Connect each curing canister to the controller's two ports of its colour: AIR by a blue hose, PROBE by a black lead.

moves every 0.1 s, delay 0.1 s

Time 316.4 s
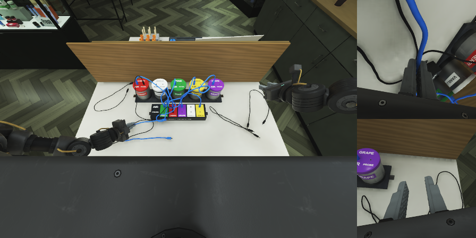C563 R606610354500560580595474519027e659551262 L429665325532567568490431572004e354580271 E500563

L481499496
L491500498
hold
L500500500
hold
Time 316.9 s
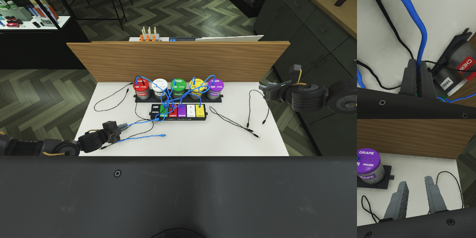C563 R606610354500560580595474519027e659551262 L422665323532567567490432572004e352577268 E500563

hold
L492500499
L483501499500502500500
L469503498500505500500
L460506497500508499500
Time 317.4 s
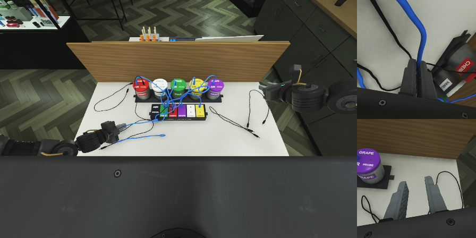C563 R606610354500560580595474519027e659551262 L417665323533567567492431572004e350573264 E500563

L456511497500509500500
L460514498499508500500
L470511499
L480506499500502500500
L490502499
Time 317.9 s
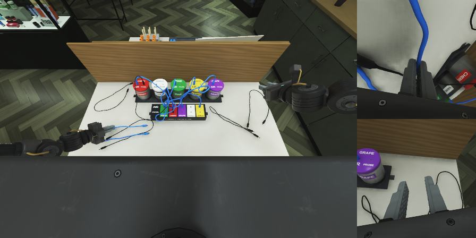C563 R606610354500560580595474519027e659551262 L399670322541567562500432573004e347569259 E500563

hold
hold
hold
hold
hold
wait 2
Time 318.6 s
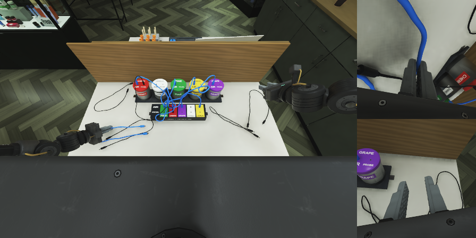C563 R606610354500560580595474519027e659551262 L397671322541567562500432573004e347569259 E500563

hold
L501500500500500500522
hold
hold
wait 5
L498493497
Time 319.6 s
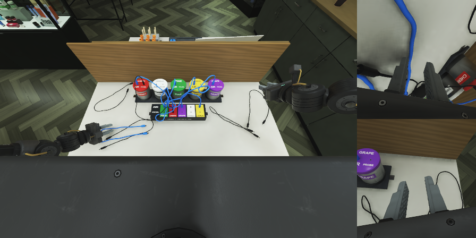C563 R606610354500560580595474519027e659551262 L397671322541567562500432573026e347569259 E500563

L499485494499500499500
L509477494493499496500
L521474497487498492500
L533476502480497489500
L540484505475496488500
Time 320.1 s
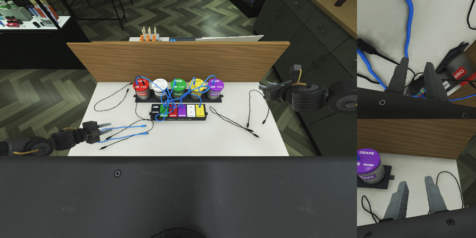C563 R606610354500560580595474519027e659551262 L402661320545570555494441580026e345561256 E500563

L545490507472497491500
L547495507472499495500
L548501508473501500500
L548507508476503504500
L545514508482503506500
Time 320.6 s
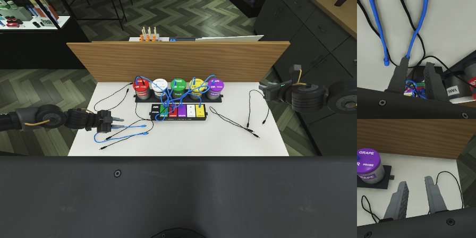C563 R606610354500560580595474519027e659551262 L426658324551584520486484598026e354564280 E500563

L539518506487502506500e536511554
L526518503493501504500e527511535
L514514501497501501500e516509518
L505508499499500500500
L501503500
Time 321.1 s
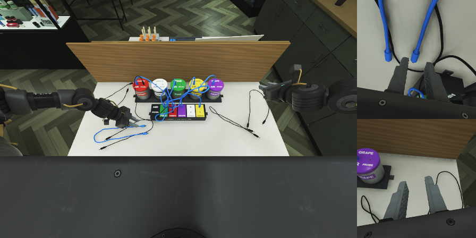C563 R606610354500560580595475519027e659551262 L440666326546589505490500599026e364568296 E500563

hold
hold
hold
L502504499
L504509499500501500500
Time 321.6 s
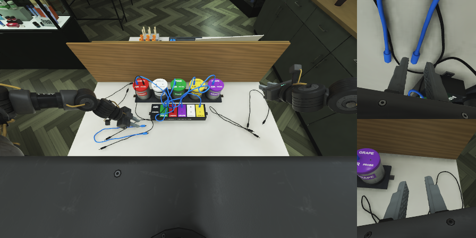C563 R606610354500560580595474519027e659551262 L440666326546589505489500599026e365569296 E500563

L506513499
L506514501
L506513500
L505510500
L503506500
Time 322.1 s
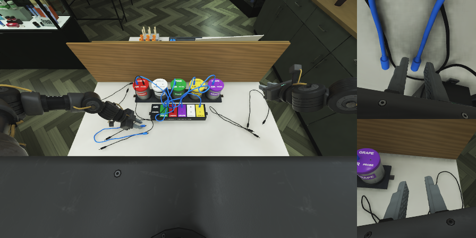C563 R606610354500560580595474519027e659551262 L443673326546589504490500600026e368573298 E500563

L502503500
hold
hold
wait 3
L499500500
hold
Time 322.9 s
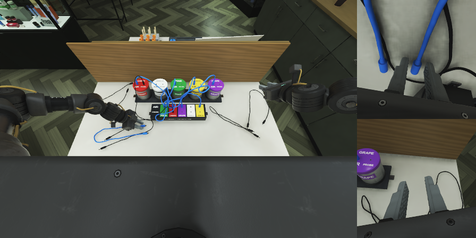C563 R606610354500560580595474519027e659551262 L444674326546589504490500600026e369574298 E500563

L499500499
hold
hold
hold
L500500500500500500474
hold
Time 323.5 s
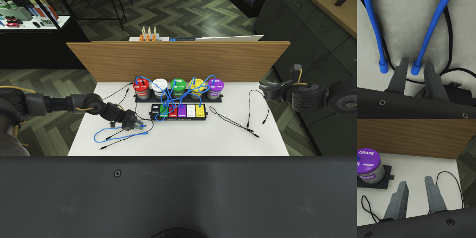C563 R606610354500560580595474519027e659551262 L443674326546589504490500600026e368574298 E500563

hold
hold
hold
hold
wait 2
L502491500
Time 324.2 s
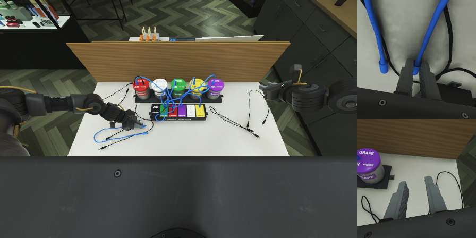C563 R606610354500560580595474519027e659551262 L443674326546589504490500600011e368574298 E500563

L505482499501501500500
L515473498503504500500
L527470496505510499500e506486512
L538473498511518498500e513491517
L543480500516525497500e516496518
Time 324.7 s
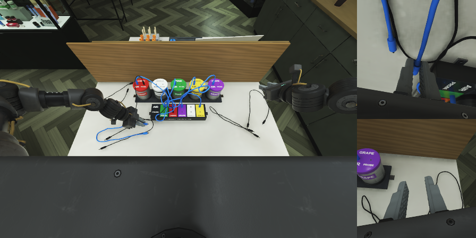C563 R606610354500560580595474519027e659551262 L453662325547588505504492600011e370569302 E500563

L543485503520528496500
L542486506522528496500
L539488507524527498500
L538489508526525500500
L538490510528523502500
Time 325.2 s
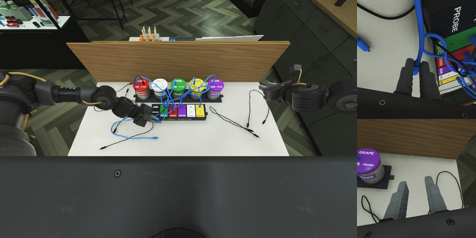C563 R606610354500560580595474519027e659551262 L474655328555582514547455576011e379571310 E500563

L537490512529521505500e526506517
L535491512530520508500e530504519
L534491513531518510500e534505519
L534492513531517513500
L532493513530514515500
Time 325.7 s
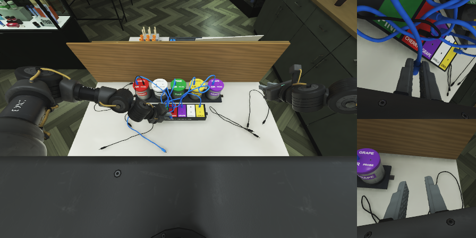C563 R606610354500560580595474519027e659551262 L492651334552577538574438526011e395574319 E500563

L532494514530513517500
L530495515530511519500
L530496517530509521500
L530498518530506522500
L530501521529504523500
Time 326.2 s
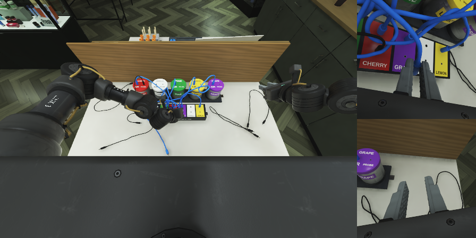C563 R606610354500560580595474519027e659551262 L508649342536565567592466483011e423577327 E500563

L530504523527501522500
L528509526523498518500
L523513528518497512500
L514512524510497506500
L507510518504498502500
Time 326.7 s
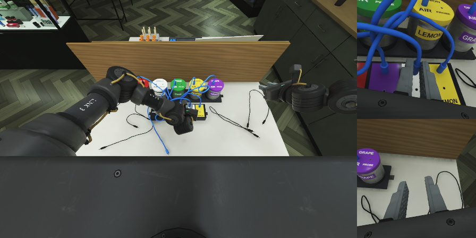C563 R606610354500560580595474519027e659551262 L520653355520544587598500478011e452581325 E500563

L502506509
L499502503500500500500
hold
hold
hold
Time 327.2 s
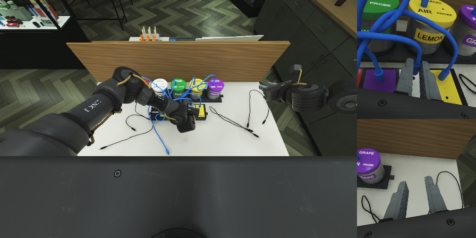C563 R606610354500560580595474519027e659551262 L521655357519544588598500479011e454581325 E500563

hold
L500500500
hold
hold
hold
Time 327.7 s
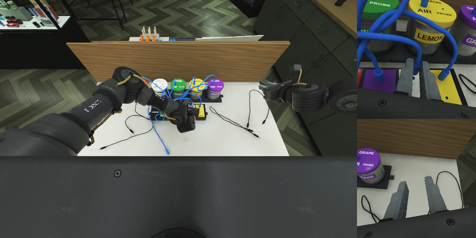C563 R606610354500560580595474519027e659551262 L521655357519544588598500479011e454581325 E500563

hold
hold
hold
hold
hold
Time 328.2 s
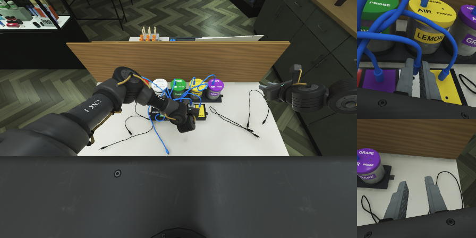C563 R606610354500560580595474519027e659551262 L521655357519544588598500479011e454581325 E500563

hold
hold
hold
hold
L500502500
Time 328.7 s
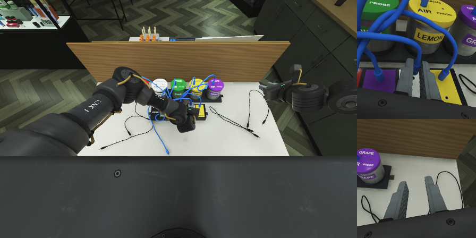C563 R606610354500560580595474519027e659551262 L521655357519544588598500479011e454581325 E500563

L501503500
L501504500
L501503500500500501500
L501505500
L500506499
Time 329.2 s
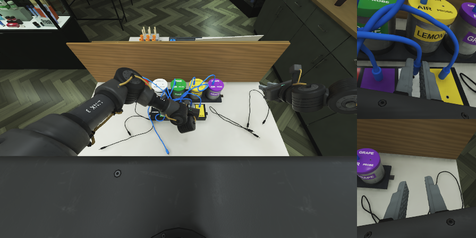C563 R606610354500560580595474519027e659551262 L522657358518544588598501479011e455582324 E500563

L500507499
L499506500
L500505500
L500505500499501500500
L500505500
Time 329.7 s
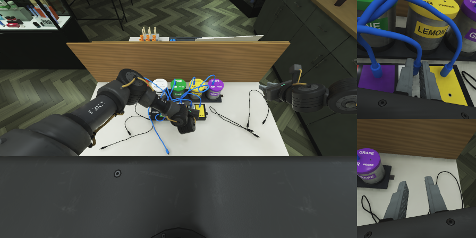C563 R606610354500560580595474519027e659551263 L522659358519544588598500479011e457582324 E500563

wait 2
L500505500
L500507500498500501500
L500509500497500501500
L500511500
L500512500
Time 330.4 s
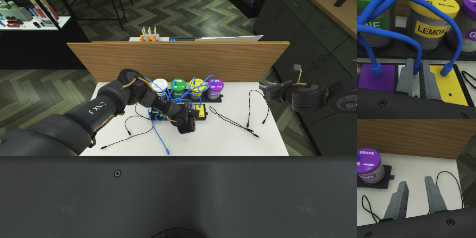C563 R606610354500560580595474519027e659551263 L522659358518544588598500479011e458583324 E500563

L500513500
L500514500496501501500
L500516500
L500517501
L500518501
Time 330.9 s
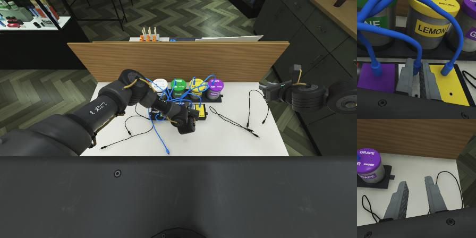C563 R606610354500560580595474519027e659551263 L522660358519542589598500479011e459583325 E500563

L500518501494500501500
L500518500
L500520500
L500502503499500500500
hold
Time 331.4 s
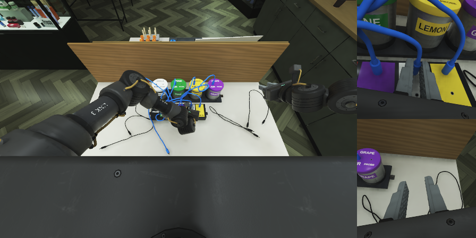C563 R606610354500559580595474519027e659551264 L522661359518542589598500480011e459583325 E500563

hold
hold
hold
hold
R500502502 L501500503
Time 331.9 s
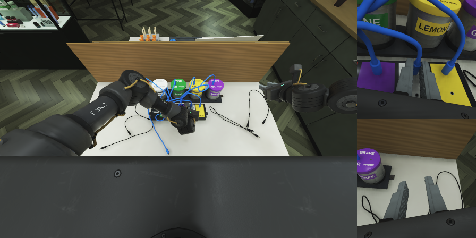C563 R606610354500560580595474519027e659551263 L522660358518543589598500480011e459583324 E500563

L501499503
L501498503
hold
hold
L500500500500500500500
